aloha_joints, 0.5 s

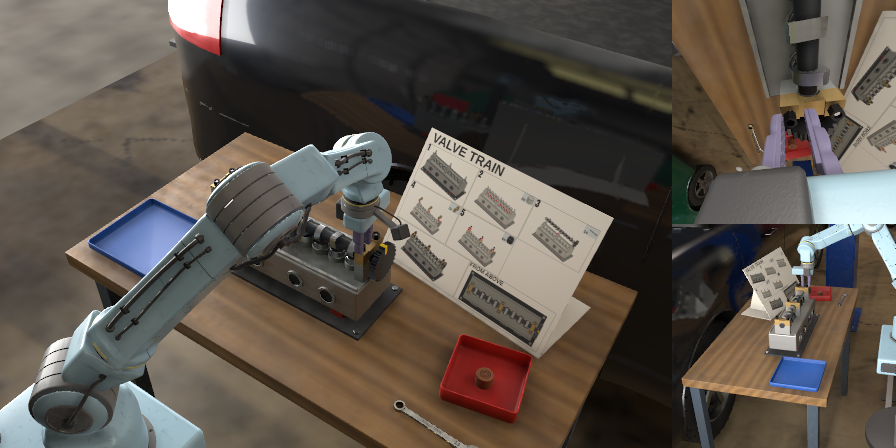R joints 51 41 53 92 -58 76 -105, 569 -165 195, 0 -1 -100, 100 8 0, 21. Torso joints 493. Base. Camera -224 -666 1030, 63 44 -64, 57 -82 0
[0.888, 0.716, 0.927, 1.612, -1.005, 1.335, -1.824, 0.29, 0.493, 0.000, 0.000, 0.000]

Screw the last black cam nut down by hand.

[0.888, 0.715, 0.926, 1.612, -1.004, 1.335, -1.824, 0.00, 0.493, 0.000, 0.000, 0.000]
